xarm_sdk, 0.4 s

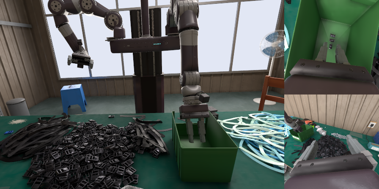R 317 -320 315, 92 37 -15, 40 -88 27, 94. L 602 192 65, 52 3 -85, 4 -100 -2, 29. Camera 1081 49 405, -94 -8 -33, -7 100 -6
right.set_servo_cartesian([317.3, -320.2, 315.2, 118.8, -71.7, 84.3])
right.set_gripper_position(850)
left.set_servo_cartesian([601.8, 191.6, 65.0, -178.9, -31.6, 1.4])
left.set_gripper_position(262)

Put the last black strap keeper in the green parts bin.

right.set_servo_cartesian([316.9, -320.3, 315.3, 118.9, -71.7, 84.2])
left.set_servo_cartesian([565.5, 191.5, 156.2, -176.3, -33.5, -2.7])
